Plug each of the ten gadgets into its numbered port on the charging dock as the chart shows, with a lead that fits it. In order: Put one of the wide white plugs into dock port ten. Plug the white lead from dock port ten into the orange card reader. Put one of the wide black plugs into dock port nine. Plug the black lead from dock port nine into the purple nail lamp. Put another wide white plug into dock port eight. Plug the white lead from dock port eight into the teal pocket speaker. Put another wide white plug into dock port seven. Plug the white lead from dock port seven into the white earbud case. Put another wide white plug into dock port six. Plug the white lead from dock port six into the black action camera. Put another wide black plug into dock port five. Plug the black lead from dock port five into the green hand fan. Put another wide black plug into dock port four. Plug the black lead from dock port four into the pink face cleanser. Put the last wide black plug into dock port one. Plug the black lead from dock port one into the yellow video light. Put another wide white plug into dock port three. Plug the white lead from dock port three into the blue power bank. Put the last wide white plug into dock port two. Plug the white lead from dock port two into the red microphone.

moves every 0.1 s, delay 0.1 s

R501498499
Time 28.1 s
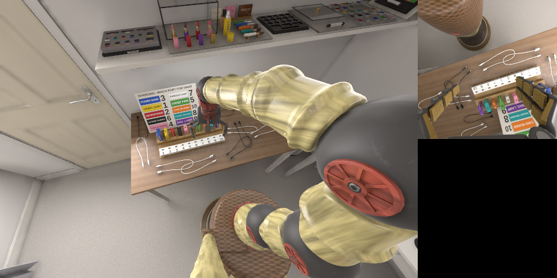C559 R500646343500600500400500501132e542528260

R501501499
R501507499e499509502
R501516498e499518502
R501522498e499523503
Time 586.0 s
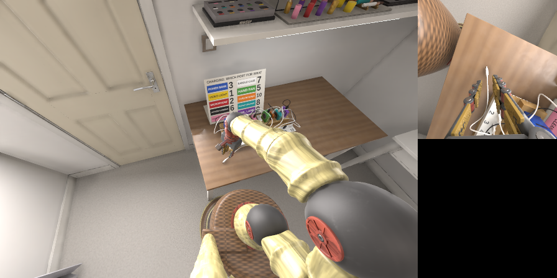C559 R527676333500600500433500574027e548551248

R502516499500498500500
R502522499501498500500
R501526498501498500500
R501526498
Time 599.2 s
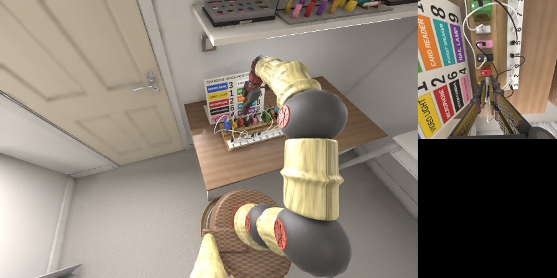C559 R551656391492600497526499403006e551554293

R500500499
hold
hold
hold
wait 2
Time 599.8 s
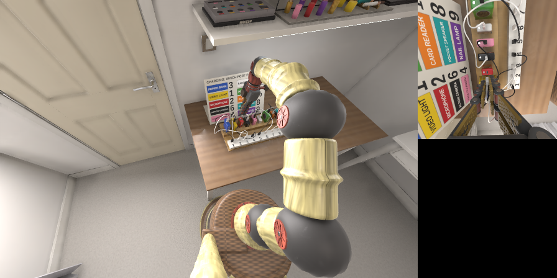C559 R550657391491600498526500403006e551554293

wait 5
R503503499
R505507499
R506511500
R505511500
R503511499
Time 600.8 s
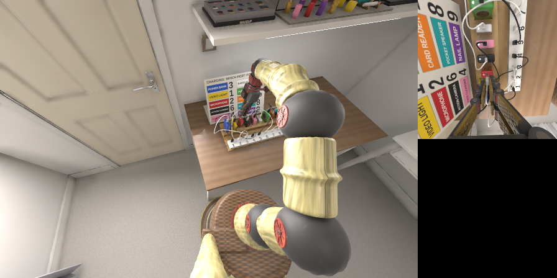C559 R552660391491600498526500403006e551555294

R501510499
R500507498
R499504498
R499501499
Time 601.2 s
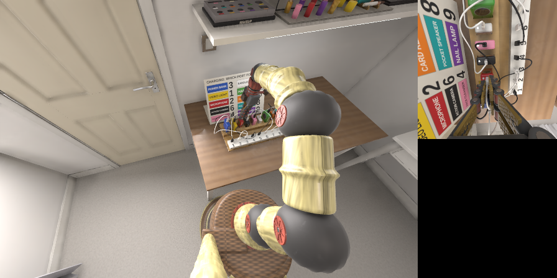C559 R552665391491600497525500403006e552557295

R499501499500500501500
R499503499
R499504499
R500506498500497500500
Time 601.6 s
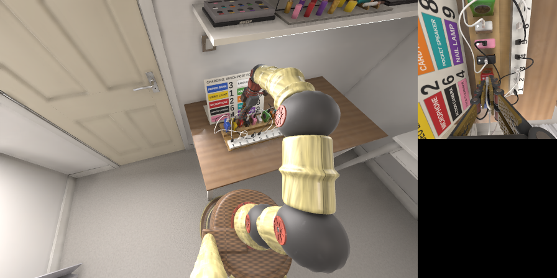C559 R552666392490599498525500403006e552557296

R501508498500496500500
R501511498500502500500
R500513498499507500500
R500511498499504500500
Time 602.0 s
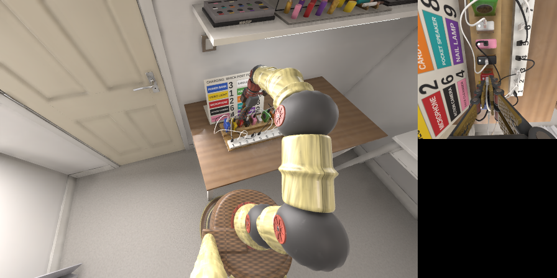C559 R552667392491600498527501404006e552558297

R501510498499499501500
R501510498500497501500
hold
hold
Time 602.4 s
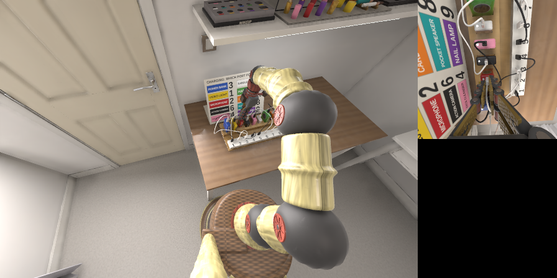C559 R552667393490600498525500403006e552558298

R500509498
R500508498
R500505498
R501502498
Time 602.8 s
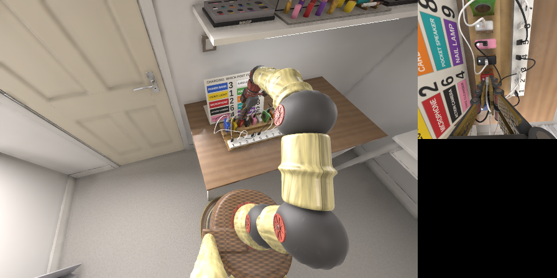C559 R552667393491600498526500403006e552558298

R501499498
R501496498
R501495498
R501494498
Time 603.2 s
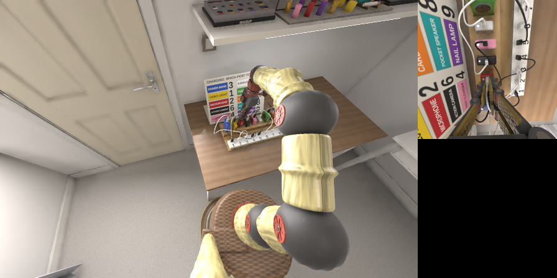C559 R552667392490600498526500403006e552557296

hold
hold
hold
R500501499
